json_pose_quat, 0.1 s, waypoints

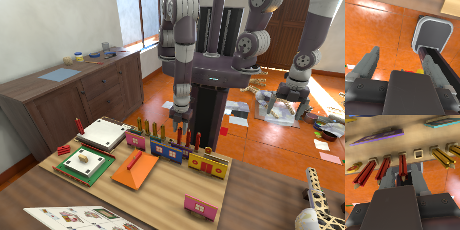R 292 -28 845, 0 0 -100, -1 -100 0, 37. L 165 375 983, 1 1 -100, 0 -100 -1, 94. Base. Camera 889 197 1384, -75 -33 -58, -41 91 1
{"right": {"position": [0.292, -0.028, 0.845], "rotation": [0.001, 1.000, -0.005, 0.002], "gripper": 0.037}, "left": {"position": [0.165, 0.375, 0.983], "rotation": [0.004, -1.000, 0.001, -0.004], "gripper": 0.094}, "base": [0.000, 0.000, 0.000]}

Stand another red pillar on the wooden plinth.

{"right": {"rotation": [0.000, 1.000, 0.000, -0.001], "gripper": 0.000}, "left": {"position": [0.165, 0.376, 0.983], "rotation": [0.000, -1.000, 0.000, 0.001]}}
